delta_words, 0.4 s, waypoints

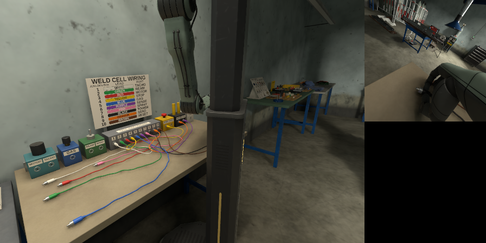R 303 448 1136, 7 99 12, 86 0 -51, 0, tips 21 42 127, 27 68 130, 8 52 78, -13 49 70. Base. Camera 458, -1 30 95, 100 3 0

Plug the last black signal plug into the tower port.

R left 38 up 65 away 47 ccw 14 tipleft 3t503514494i501487493m500501498r500503497 B500500500
